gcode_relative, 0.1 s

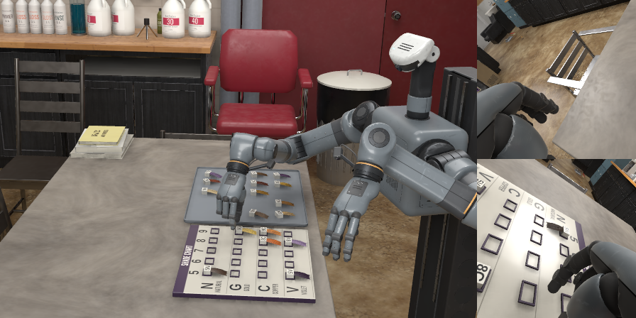R 557 -57 824, 1 3 -100, 58 82 4, 20, tips 17 22 124, 26 73 125, 6 44 75, -13 40 67. L 435 443 1003, 0 0 -100, -71 -70 0, 96, tips 17 13 122, 29 -106 123, 6 -107 125, -18 -107 121. Base. Camera 945 1599 1633, -22 -91 -34, -97 23 2

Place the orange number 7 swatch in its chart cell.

T1 G91 G1 X-2.4 Y-14.5 Z7.0 A-0.1 B0.0 C-0.2 S21.8
